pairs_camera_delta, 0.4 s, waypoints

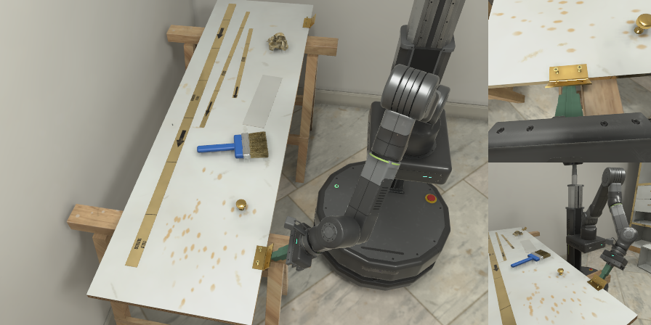R 87 255 1240, -62 40 68, 20 -76 62, 0. Camera 1876, -4 -64 -76

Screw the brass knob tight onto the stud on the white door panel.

position x=+14 y=-15 z=-20 rotation rx=-2.1 ry=+2.0 rz=+0.3
